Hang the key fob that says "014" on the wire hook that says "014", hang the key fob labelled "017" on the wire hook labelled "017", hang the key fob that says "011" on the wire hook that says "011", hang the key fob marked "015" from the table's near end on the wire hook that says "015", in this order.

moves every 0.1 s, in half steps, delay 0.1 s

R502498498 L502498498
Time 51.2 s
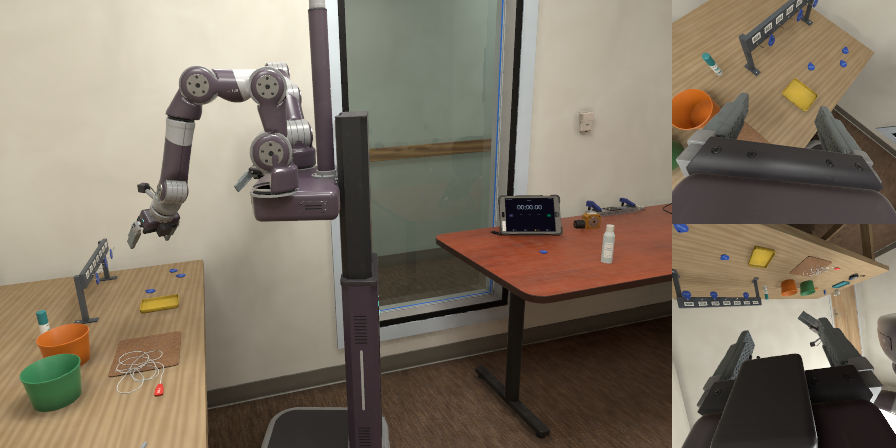C516 R415583677447551432579500439094e447485717 L360596582444569546567505574094e418493559

B503499505
B509496519
B517493537
B525490551
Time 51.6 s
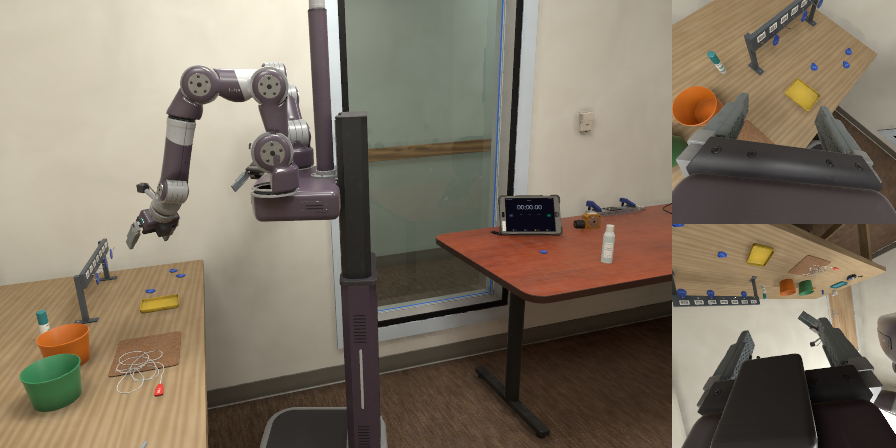C516 R409583675451551429582501443094e437485717 L360596577442569543563505578094e418493558

B529488559
B530488562
B528489557
B522492545
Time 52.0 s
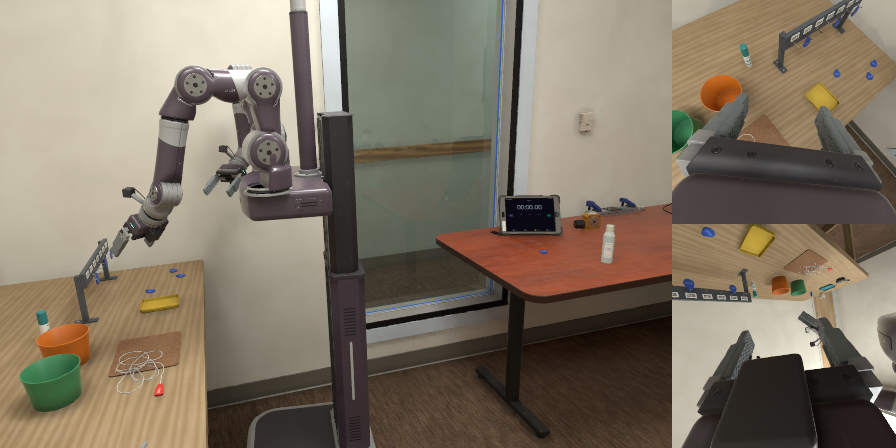C516 R385583668464551422591500458094e407485714 L353597564436570532548505587094e416493554

B515494531
B507496515
B507491515
B514481529
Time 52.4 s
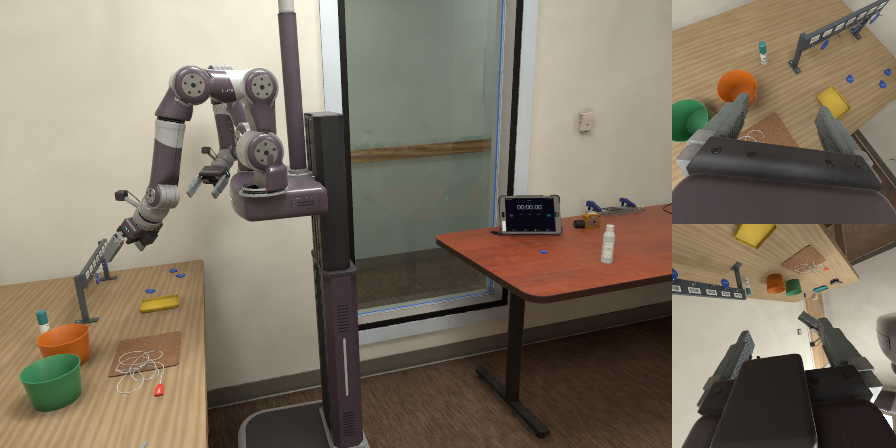C516 R378583664470551420594500465094e396485713 L353596557433569527542505591094e415492553

B521471543
B523467548
B520471542
B514481528
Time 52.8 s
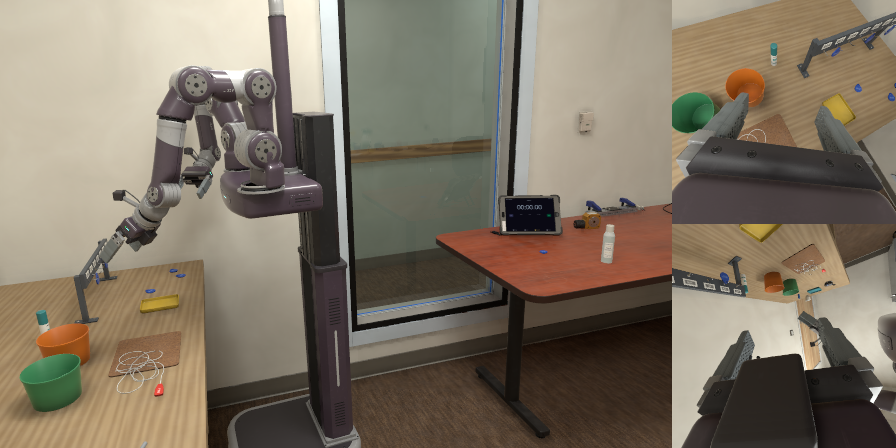C516 R359583665481551416597500477094e372485714 L349597556431570518530505595094e412493558

L511498492
hold
hold
hold
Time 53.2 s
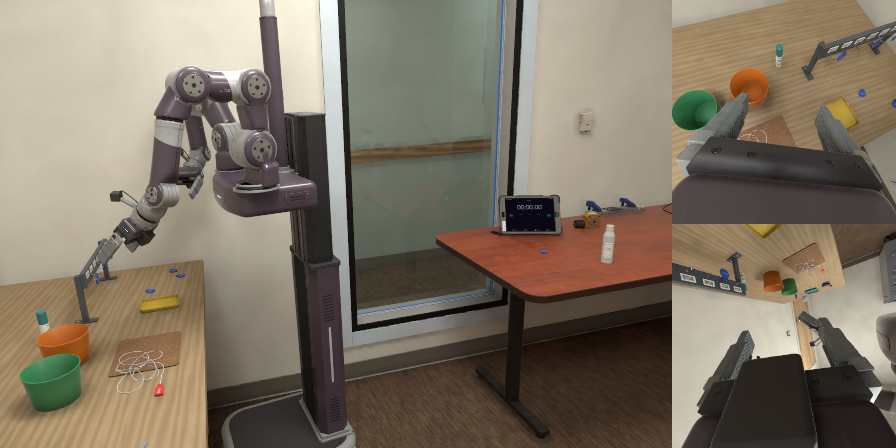C516 R359582663482551416598501479094e369484714 L351596554430569517528505596094e412493559

hold
hold
hold
hold
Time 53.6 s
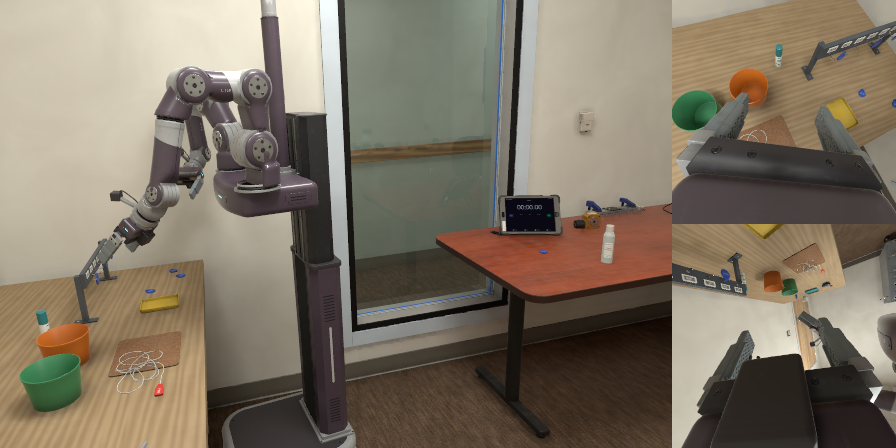C516 R357583664482551416598500479094e368485714 L349597555430570517528505596094e411493559

hold
R506500499
R508512503506494499500
R519534505514484496500
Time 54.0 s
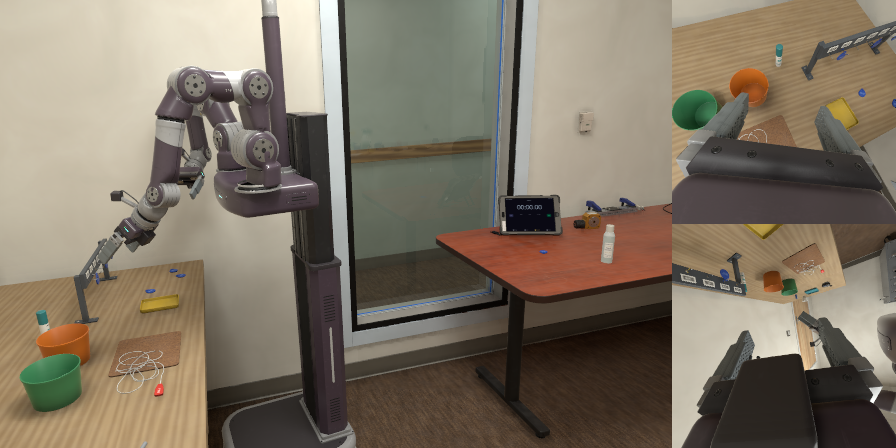C516 R359585664485554417598500482094e368485714 L349596555430569517528505596094e412493559

R530558514523472495500
R540582527534460495500
R545602544544448498500
R540616565555438502500
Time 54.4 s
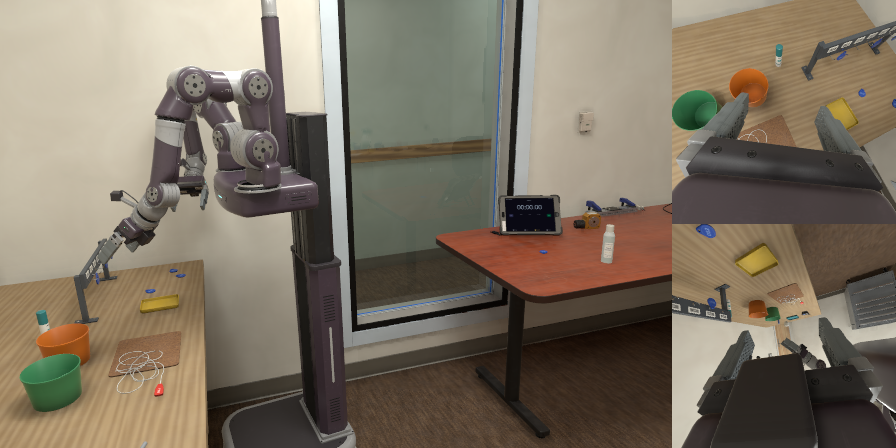C516 R366601670507571430600499509094e361492713 L349596555430569517528505596094e412493559

R519624586562430511500
R487626605568424523500
R449618608569422532500
R405604599569418545500
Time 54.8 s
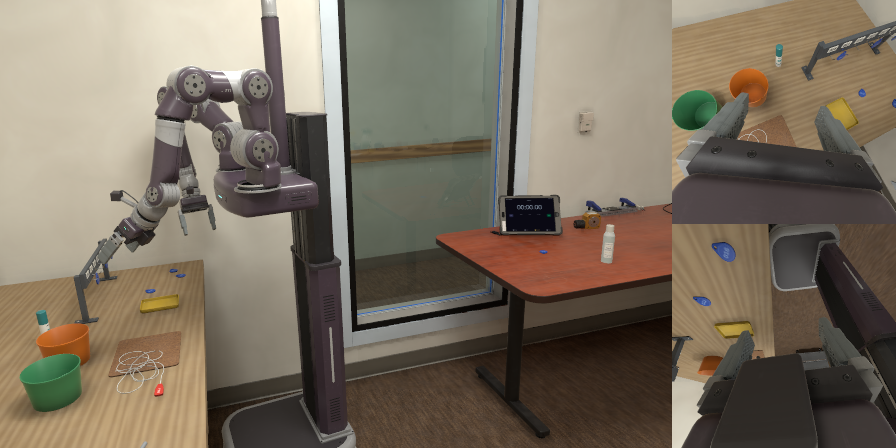C516 R363629690519596478581497558094e349504706 L349596555430569517528505596094e412493559

R369582571563418558500e490562415
R335560534555416571500
R305536482540414583500
R327508434526424579500
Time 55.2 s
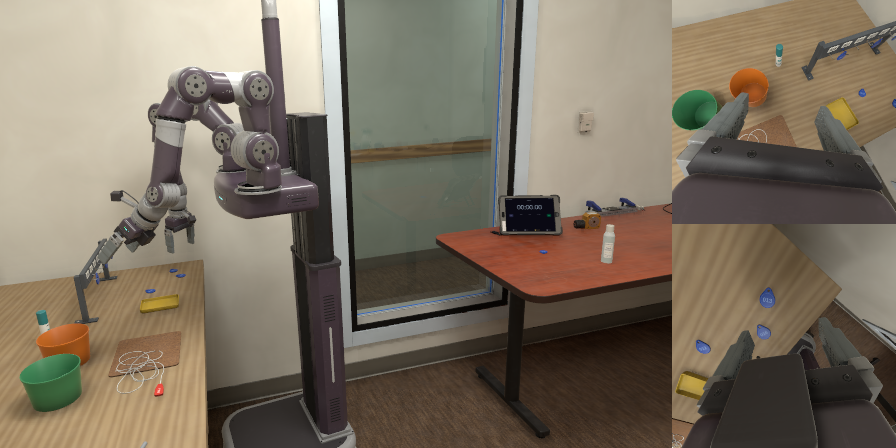C516 R331642697474595515536495593094e345518690 L349596555430569517528505596094e412493559

R356488402513432575500
R390472381502438570500
R426462377495446561500
R455460387491456550500
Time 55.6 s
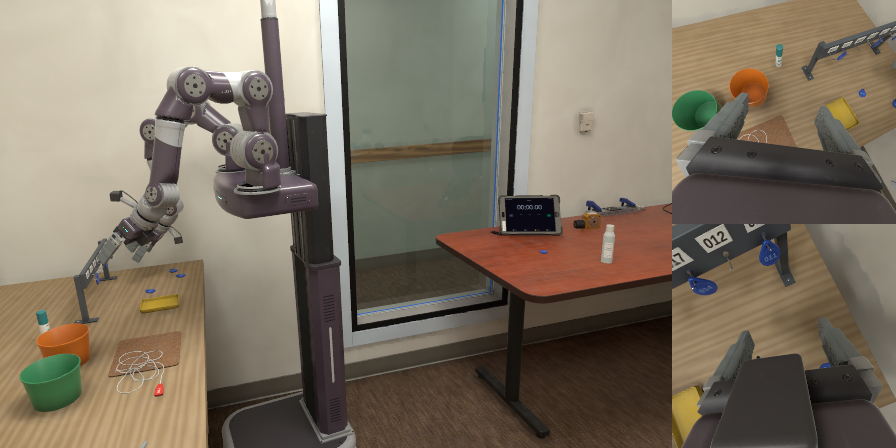C516 R306638673429570496492498600094e344529677 L349597555430569517528505596094e412493559

R476464406490466540500
R489472435490476528500
R495484464494486515500
hold
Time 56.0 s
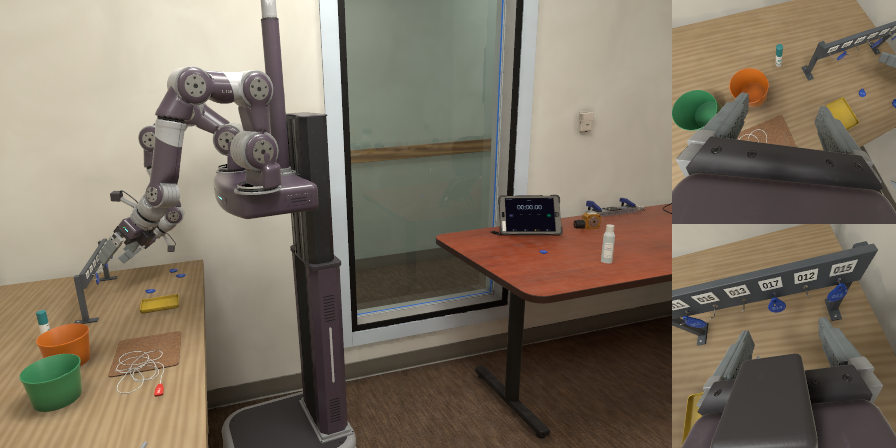C516 R302633659419554479474500597094e344533672 L349597555430569517528505596094e412493559

R502496498
hold
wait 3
R502496500
hold
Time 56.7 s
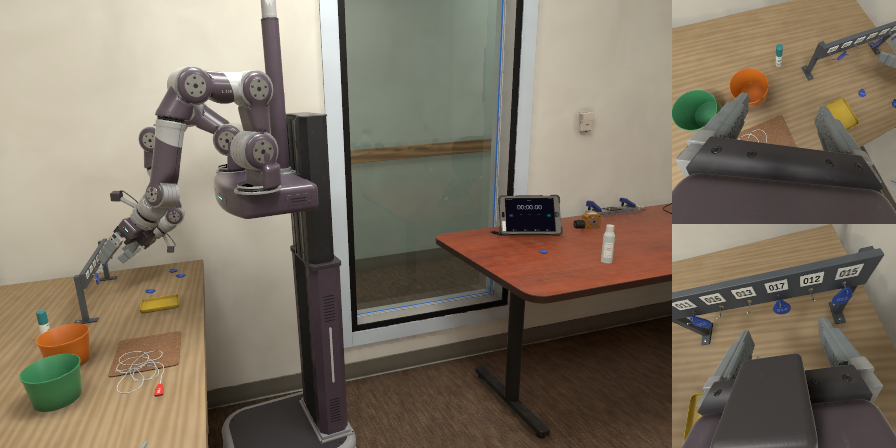C516 R302632658418553478474500596094e344533672 L349597555430569517528505596094e412493559

hold
hold
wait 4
R500498500500500500496
R494500499
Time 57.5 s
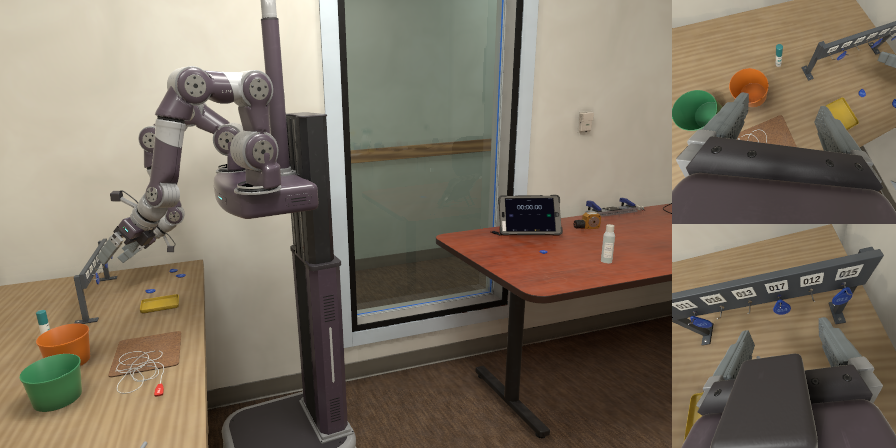C516 R302632658418553478474500596090e344533672 L349597555430569517528505596094e412493559

R483502496500500502496
R475504494
R471506492500500500496
R469508492
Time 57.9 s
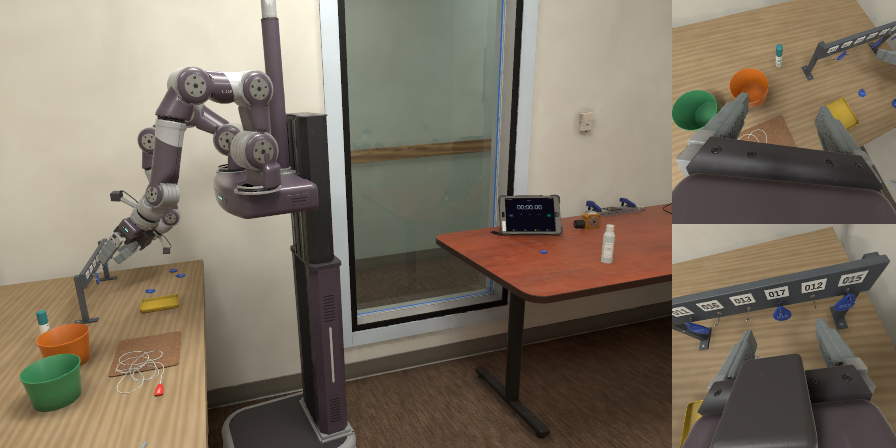C516 R297633657418553478474500596082e343534671 L349597555430569517528505596094e412493559

R471512494500502500496
R473514494
R473514492500500500496
R473512492
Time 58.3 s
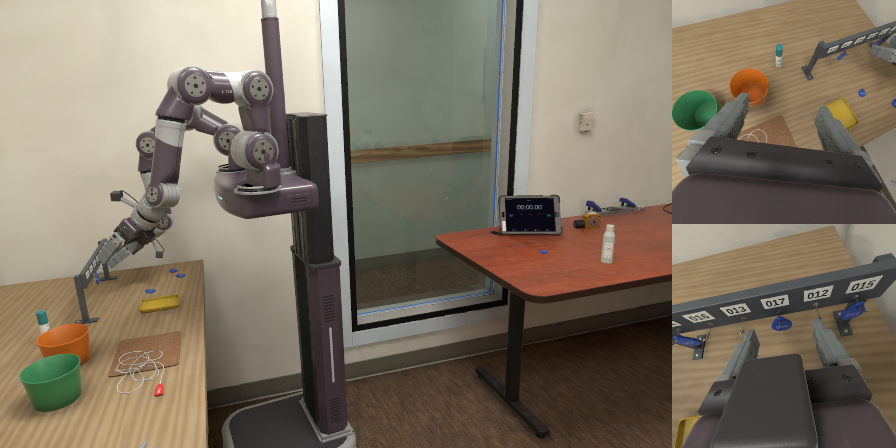C516 R290636655418553478474500597074e342537669 L349596555430569517528505596094e412493559

R483512496500500500496
R492506499500500500500
R498502498500498500496
hold
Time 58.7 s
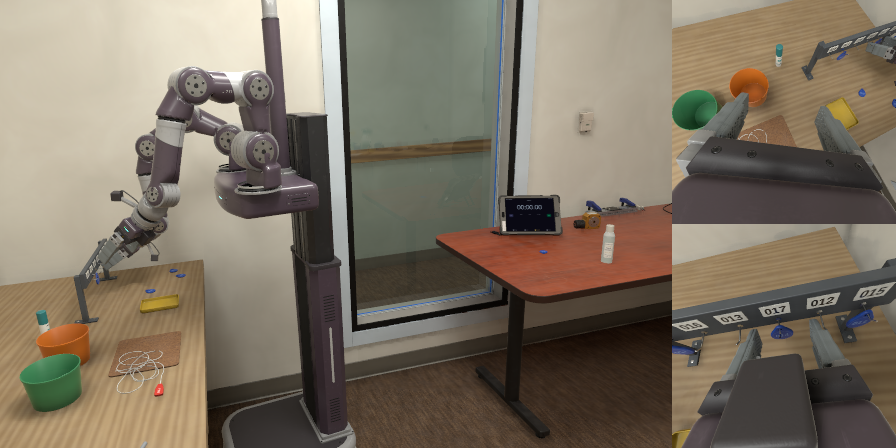C516 R288638654418552478474499597066e341539668 L350596555430569517528505596094e412493559

R498500500500500498496
hold
R504496499498500500496
hold
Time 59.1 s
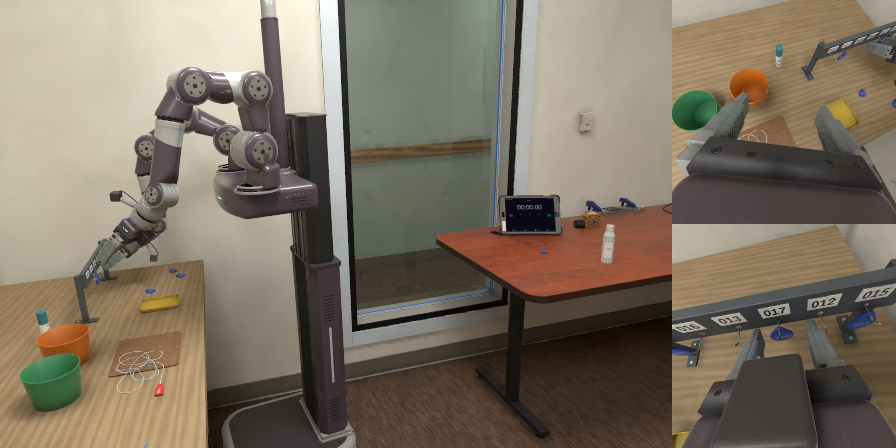C516 R287638654418553478474500597058e341539668 L349597555430569517528505596094e412493559

R502498500500500500496
hold
R502498500500500500496
hold
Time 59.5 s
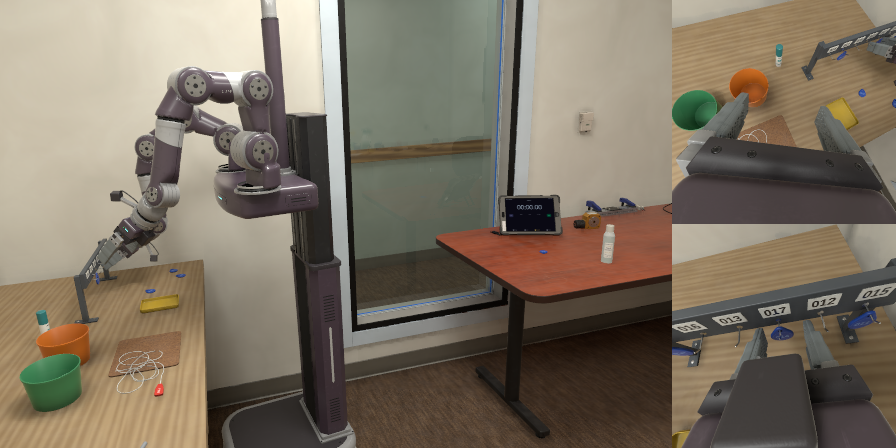C516 R288638654418553478474500597050e341539668 L349597555430569517528505596094e412493559

R502498502500500500496
hold
R502498500500500502496
hold
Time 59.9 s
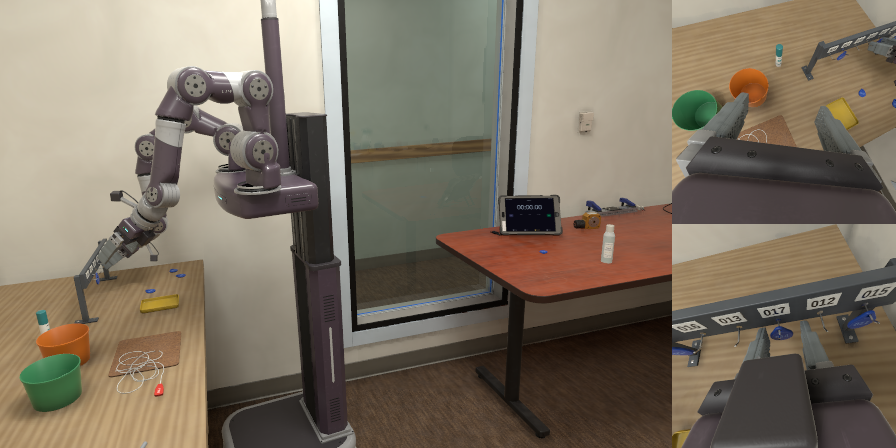C516 R288638654418553478474500597042e341539668 L349596555430569517528505596094e412493559

R502498500500500500496
hold
R502498500500500500496
hold
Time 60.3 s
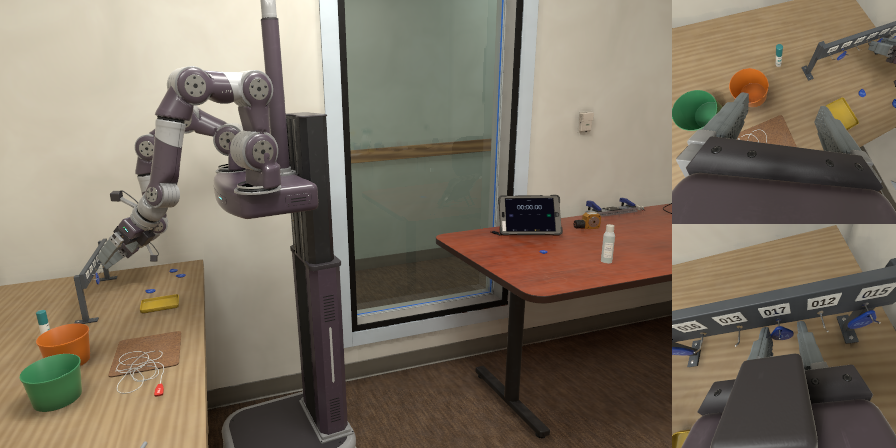C516 R288638654418553478474500597034e341539668 L349597555430569517528505596094e412493559

R502498500500500500496
hold
R502498502500500500496
hold
hold
R502498500
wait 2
R504498501503500492500
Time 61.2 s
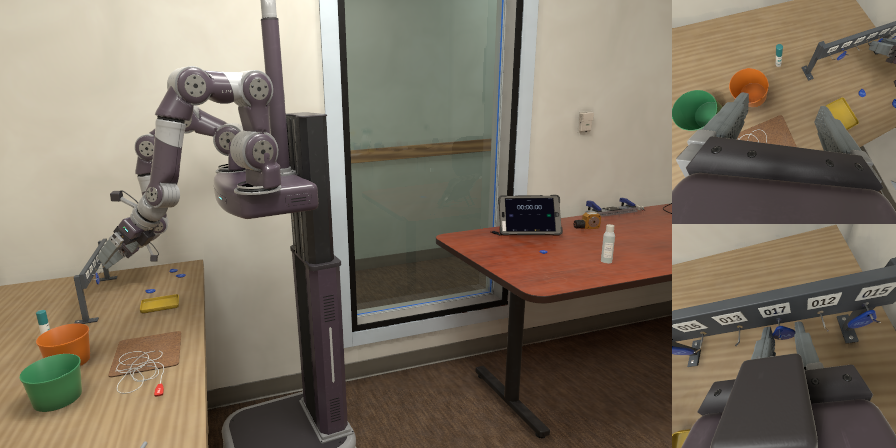C516 R288638654418553478474500597031e341539668 L349597555430569517528505596094e412493559

R508498503505500481500
R510498503508500473500
R513498504509500466500
R515498504509500464500
